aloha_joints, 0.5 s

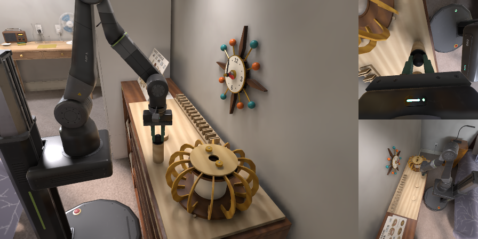R joints 8 23 117 0 40 94, 364 -110 131, 0 0 -100, -98 21 0, 25. Torso joints 469. Base. Camera 196 -855 655, 28 82 -49, 95 -31 4
[0.145, 0.408, 2.042, 0.000, 0.691, 1.637, 0.23, 0.469, 0.000, 0.000, 0.000]

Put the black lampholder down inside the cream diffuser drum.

[0.146, 0.358, 2.023, 0.000, 0.756, 1.636, 0.00, 0.469, 0.000, 0.000, 0.000]
